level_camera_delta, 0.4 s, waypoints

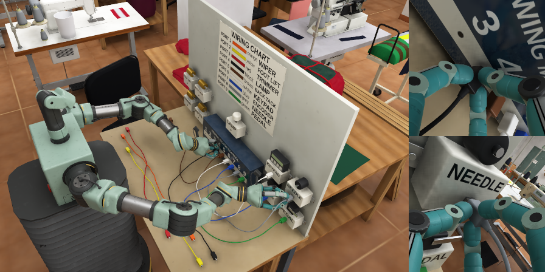R 336 1067 819, 99 -2 -11, -11 -6 -99, 11, tips 0 -14 146, 13 3 144, -13 2 144. L 80 1208 1221, 68 60 42, 52 -80 30, 9, tips 0 10 147, 14 -5 143, -12 -6 142. Base. Camera 1287, 2 68 74, 100 -2 0

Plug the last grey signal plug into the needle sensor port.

R509500504501499499489t500500500i478494487m522496488 L508502506501500497491t500498499i476507485m523505486 B500500500
